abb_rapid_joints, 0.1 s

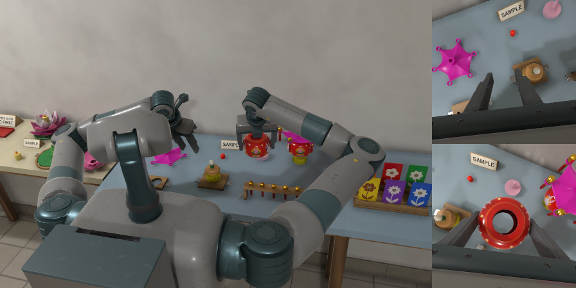R joints 86 32 -72 107 -110 94 58, 676 -112 153, 41 9 -91, 23 -97 0, 102. L joints 83 36 -69 115 -110 97 61, 639 132 146, 40 -9 -91, -22 -98 0, 48. Torso joints 573. Base. Camera -435 -322 928, 79 26 -56, 26 -96 -8
T_ROB_R: MoveAbsJ [86.2,31.8,-71.6,107.0,-110.3,94.0,57.7], vmax, fine, tool0;
T_ROB_R: g_MoveTo 102.1;
T_ROB_L: MoveAbsJ [83.5,35.5,-68.8,114.8,-110.1,96.8,61.1], vmax, fine, tool0;
T_ROB_L: g_MoveTo 47.7;
Set_torso [573.0];
Set_base [0.0,0.0,0.0];

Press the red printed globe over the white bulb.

T_ROB_R: MoveAbsJ [88.0,24.7,-71.7,104.9,-109.7,94.5,57.9], vmax, fine, tool0;
T_ROB_R: g_MoveTo 92.2;
T_ROB_L: MoveAbsJ [81.7,41.3,-68.6,110.9,-111.5,92.6,53.7], vmax, fine, tool0;
Set_torso [572.0];
Set_base [0.1,-0.3,0.0];
